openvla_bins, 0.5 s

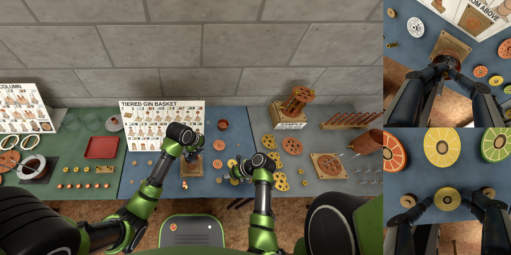R 219 265 882, 2 53 85, 100 -3 -1, 55, tips 0 -36 145, 12 35 147, -12 35 147. L 5 132 821, -7 59 80, 90 -31 31, 2, tips 0 10 145, 12 -8 146, -12 -10 147. Base. Head 0 58. Camera 912, 0 -53 -85

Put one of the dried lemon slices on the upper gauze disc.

128 128 128 128 128 128 107 128 130 128 128 126 128 128 126 128 127 131 132 128 128 128 0 128 128 128 128 128 128 128 128 128 128 128 128 128 128
